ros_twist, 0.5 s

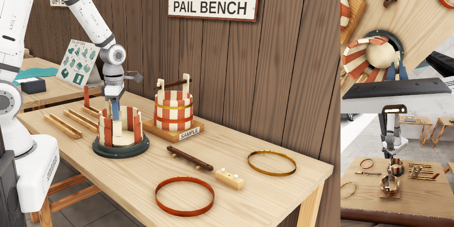R 248 -315 158, 0 -1 -100, -98 18 0, 9. Base. Camera -790 -354 547, 93 -14 -35, -15 -99 1

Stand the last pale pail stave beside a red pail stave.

twist: {linear: {x: 0.007, y: 0.006, z: -0.053}, angular: {x: 0.00, y: 0.00, z: 0.00}}
gripper: {position: 0.000}
cmd_vel: {linear: {x: 0.000, y: 0.000}, angular: {z: 0.000}}
